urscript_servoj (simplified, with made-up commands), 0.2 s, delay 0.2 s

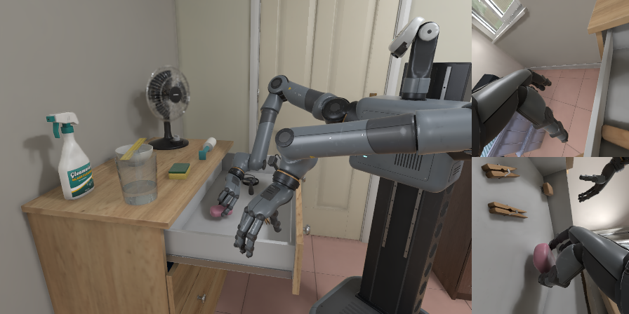R joints 42 111 -96 122 77 24 -45, 458 -434 38, 61 -17 -77, 46 87 17, 33, tips 16 10 124, 26 76 125, 6 44 68, -13 40 60. L joints 100 33 -91 83 -112 65 -101, 585 -79 167, 0 0 -100, -100 2 0, 96, tips 17 13 122, 29 -106 123, 6 -107 125, -18 -107 121. Torso joints 532. Camera 978 342 564, -57 -75 -32, -80 61 0
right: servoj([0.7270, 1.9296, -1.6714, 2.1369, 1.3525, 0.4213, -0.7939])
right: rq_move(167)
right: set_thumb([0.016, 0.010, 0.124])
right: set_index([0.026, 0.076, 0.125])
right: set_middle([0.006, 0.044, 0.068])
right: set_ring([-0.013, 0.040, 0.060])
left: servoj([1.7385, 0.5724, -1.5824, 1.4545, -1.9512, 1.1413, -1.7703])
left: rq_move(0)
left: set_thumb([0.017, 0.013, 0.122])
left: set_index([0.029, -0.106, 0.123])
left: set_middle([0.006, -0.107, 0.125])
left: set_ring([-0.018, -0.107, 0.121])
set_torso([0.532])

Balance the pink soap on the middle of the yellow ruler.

right: servoj([0.7124, 2.1778, -1.5833, 2.3096, 1.1697, 0.3812, -0.5565])
right: rq_move(207)
right: set_thumb([0.018, 0.028, 0.122])
right: set_index([0.025, 0.059, 0.121])
right: set_middle([0.006, 0.045, 0.064])
right: set_ring([-0.013, 0.041, 0.057])
left: servoj([1.7724, 0.8397, -1.5584, 1.8407, -1.9367, 1.0789, -1.8526])
